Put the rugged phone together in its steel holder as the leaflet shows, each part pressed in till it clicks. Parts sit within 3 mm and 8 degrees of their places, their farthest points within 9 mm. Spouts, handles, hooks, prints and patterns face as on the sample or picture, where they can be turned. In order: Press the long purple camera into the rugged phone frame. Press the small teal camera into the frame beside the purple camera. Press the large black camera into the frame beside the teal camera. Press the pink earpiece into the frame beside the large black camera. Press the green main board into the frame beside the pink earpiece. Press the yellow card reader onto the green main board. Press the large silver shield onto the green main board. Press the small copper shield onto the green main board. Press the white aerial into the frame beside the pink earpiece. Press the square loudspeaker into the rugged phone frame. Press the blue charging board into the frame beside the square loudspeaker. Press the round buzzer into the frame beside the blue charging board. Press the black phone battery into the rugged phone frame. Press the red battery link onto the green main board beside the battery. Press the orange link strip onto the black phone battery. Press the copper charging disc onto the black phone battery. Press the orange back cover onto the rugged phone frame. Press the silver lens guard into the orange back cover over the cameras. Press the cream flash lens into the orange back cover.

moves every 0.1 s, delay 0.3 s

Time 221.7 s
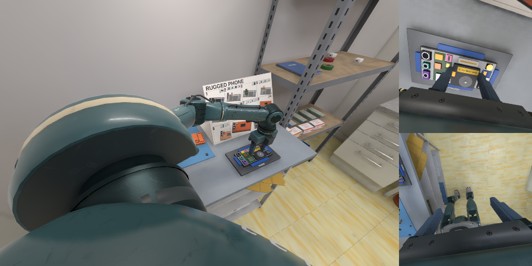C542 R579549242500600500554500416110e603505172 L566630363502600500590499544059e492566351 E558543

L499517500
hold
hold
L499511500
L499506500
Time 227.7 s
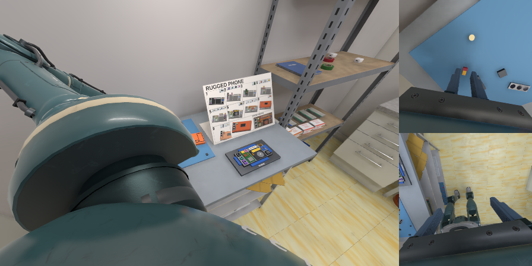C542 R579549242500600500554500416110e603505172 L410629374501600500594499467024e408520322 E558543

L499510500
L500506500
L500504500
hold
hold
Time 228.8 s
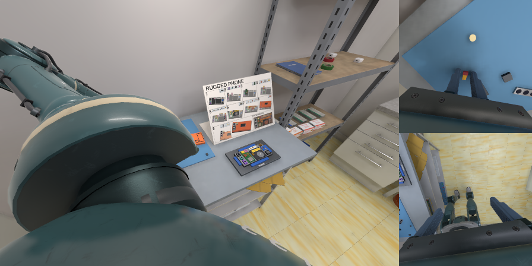C542 R579549242500600500554500416110e603505172 L410634374501600500594499466016e409523324 E558543

hold
L500496500
L500490500
L506482499500502500500
L515474498500504500500
L529472496500511500500
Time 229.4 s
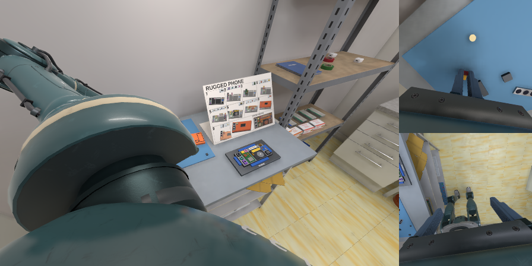C542 R579549242500600500554500416110e603505172 L410633374501600500594499466011e409522324 E558543

L545478495500520500500
L555487493499531500500
L559495493499541500500
L560499493499547499500
L560500493499550499500
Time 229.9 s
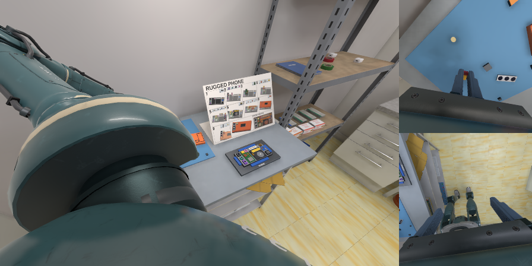C542 R579549242500600500554500416110e603505173 L425621373500600501585500447011e410513322 E558543

L559500493500550500500e509514518
L560501493500550500500
L559501493500549499500
L559501493499550499500
L559501493500550500500
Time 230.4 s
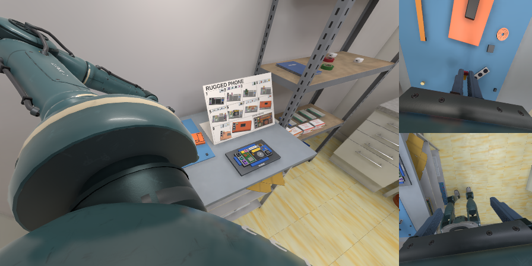C542 R579549242500600500554500416110e603505172 L456621369500600500514500401011e415518330 E558543

L559500493500550500500
L559500493500550499500
L559501493500550499500
L559501493500550499500
L559500493500550500500
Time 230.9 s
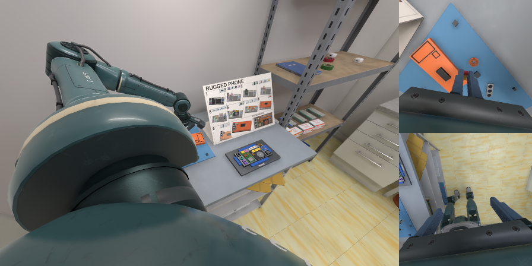C542 R579549242500600500554500416110e603505172 L486621365500600500430500428011e427531344 E558543

L560500493500550500500
L560500493500550499500e546528515
L559500493500550499500e550523512
L558500493500550499500e553518509
L558501493500548499500e553517505
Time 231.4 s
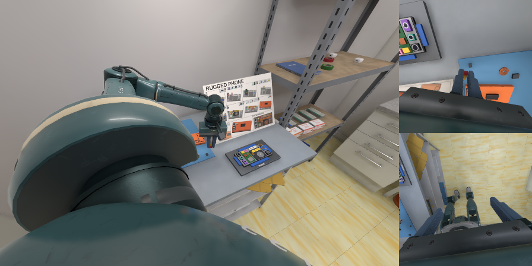C542 R579549242500600500554500416110e603505172 L517621362500600500401500510011e448548354 E558543

L555501494500543499500
L548504494500534499500
L541507495500524499500
L528510496501514500500
L515509498501506500500
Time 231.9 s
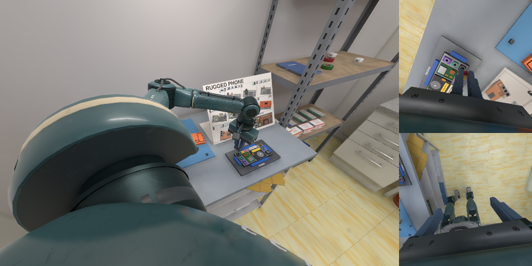C542 R579549242500600500554500416110e603505172 L547621359501600500441501581011e475556357 E558543

L506507500
L502505500
hold
hold
L500500500
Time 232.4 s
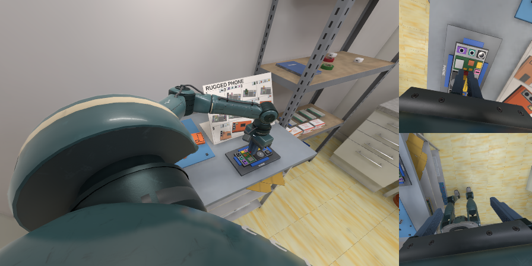C542 R579549242500600500554500416110e603505172 L558625357501600500456500590011e483559355 E558543

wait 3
L500504500
L499507500499500500500
L499508500
L500506500
L500505500
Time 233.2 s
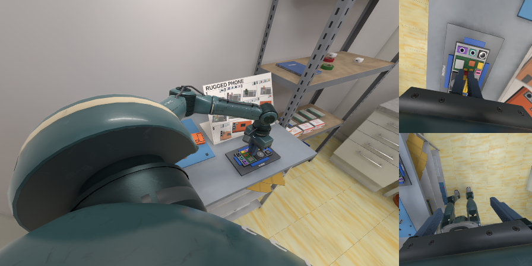C542 R579549242500600500554500416110e603505172 L558627357501600500456500590011e483560355 E558543

L500505500
L500506500
L500509500
L500513500
L499517500
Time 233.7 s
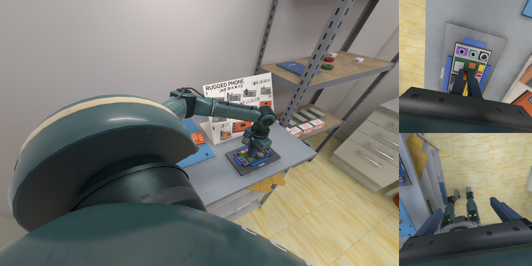C542 R579549242500600500554500416110e604505173 L558629358501600500456501590011e484561355 E558543

hold
hold
L499511500
L500506500
L500503500
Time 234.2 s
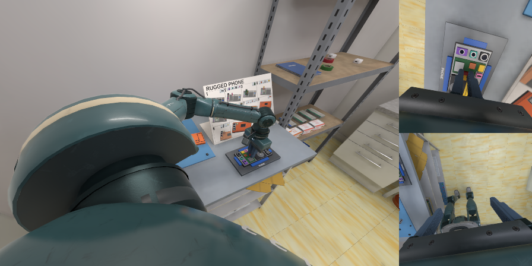C542 R579549242500600500554500416110e604505173 L558629358501600500456501590011e484561355 E558543

L500502500
L500501500
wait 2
L500500500500500500513
hold
L500499500
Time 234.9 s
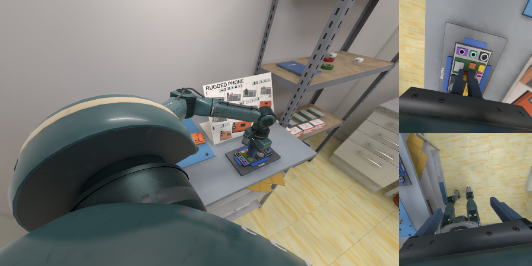C542 R579549242500600500554500416110e603505172 L558629357501600500456501590011e483561354 E558543

L500498500
L500492500
L497486500
L483483499500495500500
L467485497500488500500
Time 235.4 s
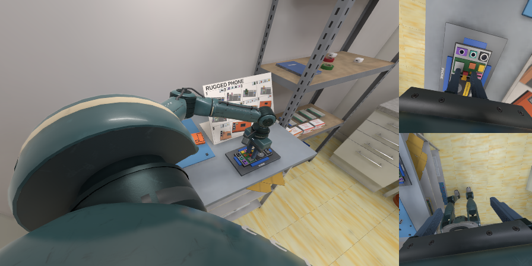C542 R579549242500600500554500416110e603505172 L558629357501600500456501590024e483560355 E558543

L451492498500476501500
L443497500500464501500
L440500503500455501500
L440500506500450500500
L441500510500449500500
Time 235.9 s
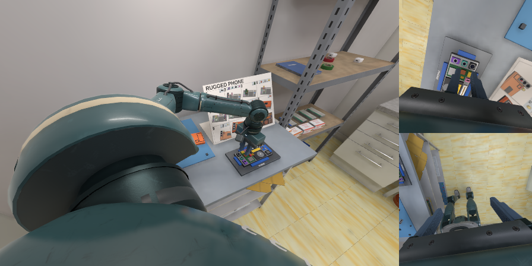C542 R579549242500600500554500416110e603505172 L542622356501600500435500576024e465555356 E558543

L442500514499449500500
L444500519499449501500
L444500523500448501500
L446500527500448501500
L449500531500449500500
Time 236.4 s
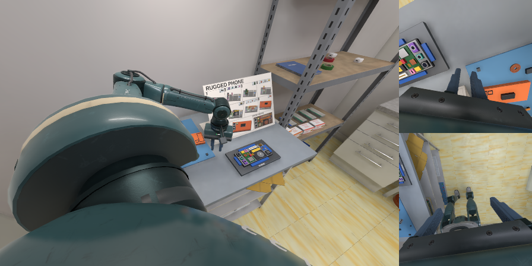C542 R579549242500600500554500416110e603505172 L511622361501600500400501497024e438542351 E558543

L451500536500448500500e481483487
L454500539500448500500e485490489
L458500542500449501500
L460501545500450501500
L463503546500451501500
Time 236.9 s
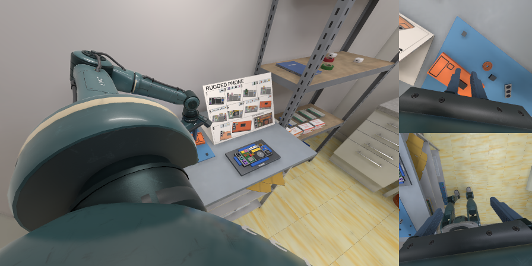C542 R579549242500600500554500416110e603505172 L484622377501600500444501417024e426531344 E558543

L468506544501454500500
L476509537501464500500
L482511530501475501500
L489511519501488501500
L494510510
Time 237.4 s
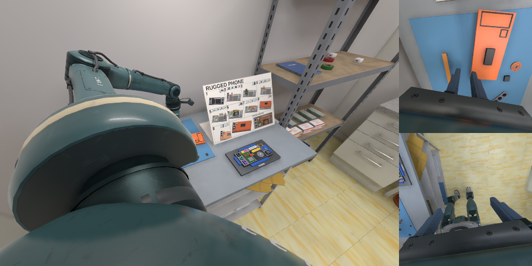C542 R579549242500600500554500416110e603505172 L465624399501600500527500404024e428533345 E558543

L498506504500500500500
L500504502
hold
hold
hold
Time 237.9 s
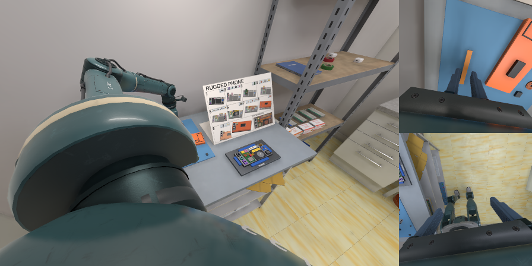C542 R579549242500600500554500416110e603505172 L461628407501600500542500409024e432537348 E558543

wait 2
L500505500
L500510499
L500512499
L500510500
L500507500
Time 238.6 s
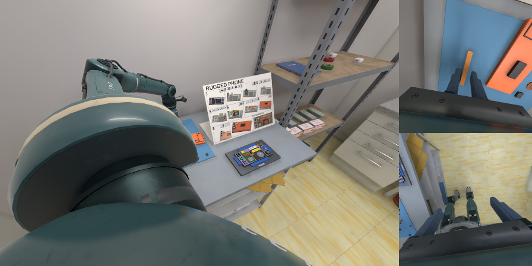C542 R579549242500600500554500416110e603505172 L461630407501600500542500409024e433538348 E558543

L500505500
hold
hold
hold
L500500500500500500476
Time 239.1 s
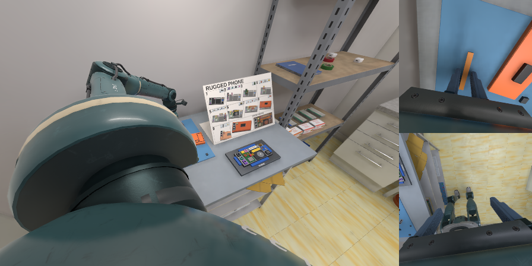C542 R579549242500600500554500416110e603505172 L461634407501600500542500409024e434539349 E558543

hold
hold
hold
hold
hold
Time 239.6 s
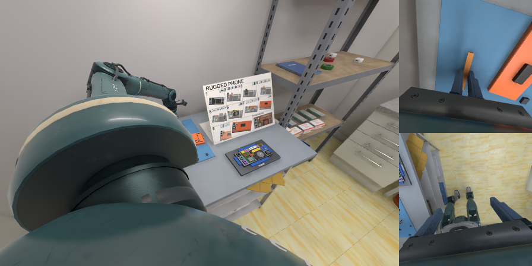C542 R579549242500600500554500416110e603505172 L461634407501600500542500409011e434539349 E558543

L500496500
L500490500
L503481495
L510474486
L520473474
L531479462
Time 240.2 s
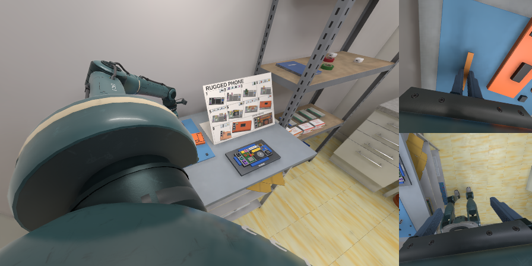C542 R579549242500600500554500416110e603505172 L461630406501600500542500409011e432537348 E558543

L539487455
L544494454
L548498456
L551501459
L554501462
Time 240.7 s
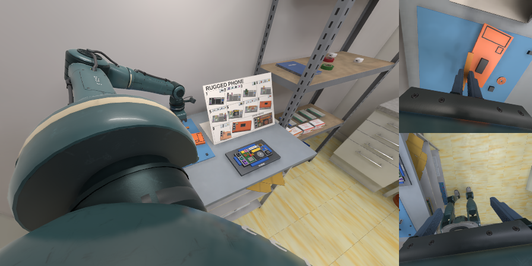C542 R579549242500600500554500416110e603505173 L478621388500600501542501409011e427531344 E558543

L556501467500499499500
L558500472
L560500476
L562500482e547528516
L564501486e554526514
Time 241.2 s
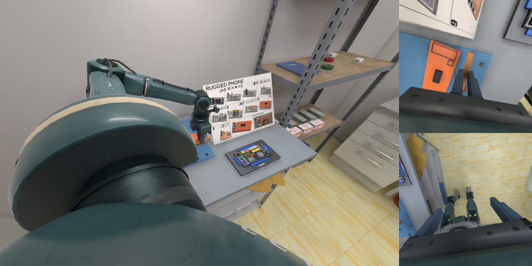C542 R579549242500600500554500416110e603505172 L506621369501600501543500410011e437541351 E558543

L564500491500499500500e555526509
L564501494e560523505
L563501499e559519500
L560501503e558514496
L553504505e552510493
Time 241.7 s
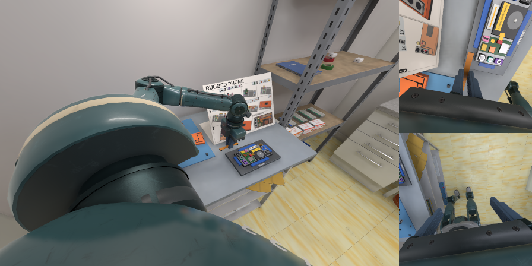C542 R579549242500600500554500416110e603505172 L539621363501600500544500410011e465555357 E558543

L543508506
L529509505
L515509503
L506507502
L502505501
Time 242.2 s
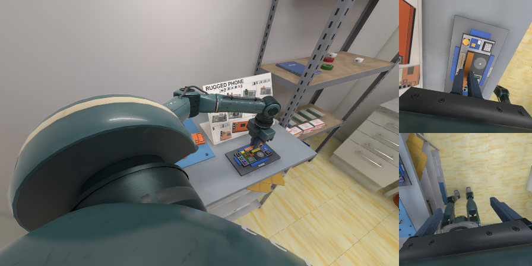C542 R579549242500600500554500416110e603505172 L564623365500600500544500410011e490560353 E558543

L501503501
hold
L500500500
hold
hold
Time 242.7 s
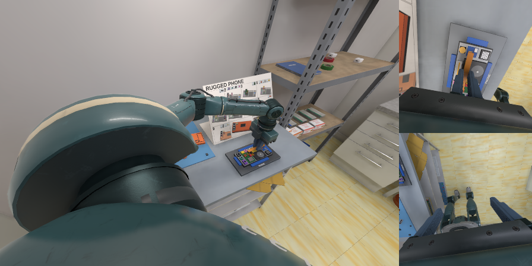C542 R579549242500600500554500416110e603505172 L566626365501600500544500410011e492561352 E558543

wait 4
L500504500
L501508500
L501508500
L500506500
L499505500
L499506499
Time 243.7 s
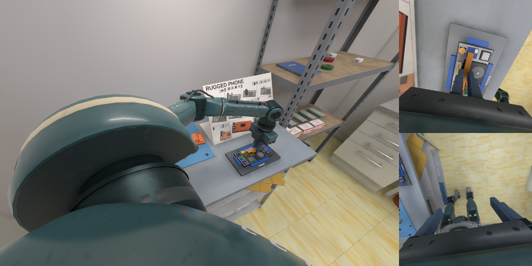C542 R579549242500600500554500416110e603505172 L566628365501600500544500410011e492562352 E558543

L500507500
L500509500
L500513500
L500516500
L500516500
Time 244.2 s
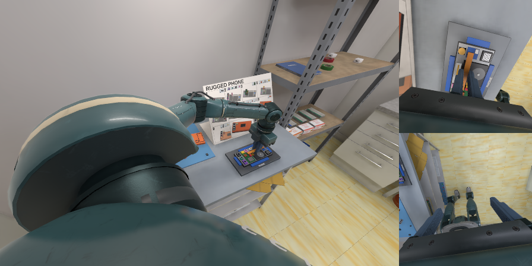C542 R579549242500600500554500416110e604505173 L566630366501600500544500410011e493563352 E558543

hold
L500511500
L500506500
L500504500
L500502500
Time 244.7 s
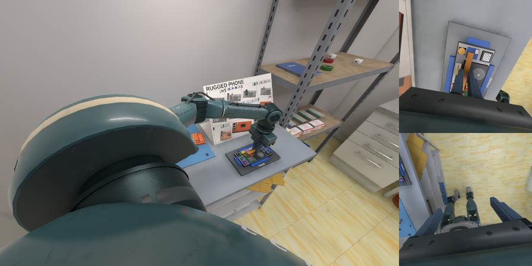C542 R579549242500600500554500416110e604505173 L566630366501600500544500410011e493563352 E558543

hold
L500501500
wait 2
L500501500500500500510
L500500500500500500504
hold
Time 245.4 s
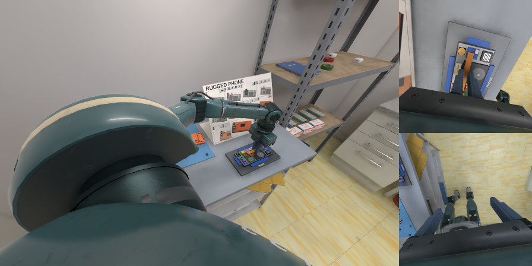C542 R579549242500600500554500416110e603505172 L566630365501600500544500410011e492563352 E558543

L500498500
L500495500
L500493501
L500492500
L500492500
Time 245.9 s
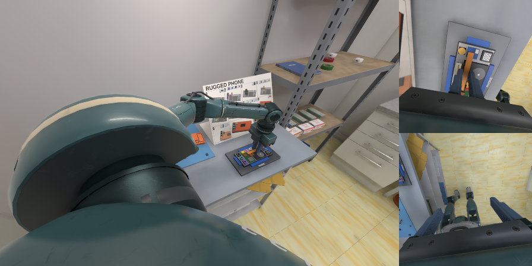C542 R579549242500600500554500416110e603505172 L566629365501600500544500410015e492563352 E558543

hold
hold
L500500500
hold
L500499500500500500527
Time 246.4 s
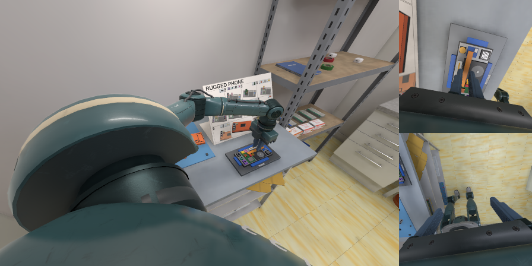C542 R579549242500600500554500416110e603505172 L566626365501600500544500410015e492562352 E558543

L497495500500499500500
L492490499
L477491499500498500500
L462494498500497500500
L447498497500495500500e448489510
L440499497500495500500
L434500496500495501500
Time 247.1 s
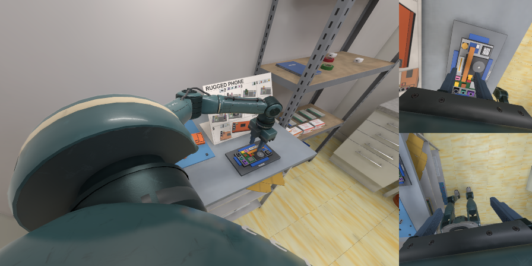C542 R579549242500600500554500416110e603505172 L559623365501600501546500411042e482560355 E558543

L434500496499495501500
L435500496499495500500
L434500496499494500500
L434499496500494500500
L435500496500495501500
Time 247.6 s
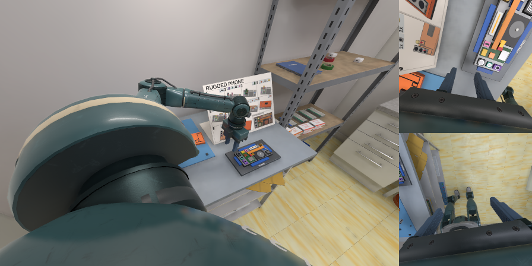C542 R579548242500600500554500416110e603505172 L527622363501600501553500416042e451550355 E558543

L437502497499495501500
L441505497499495500500
L451509497500496500500
L463512498500497501500
L478512499
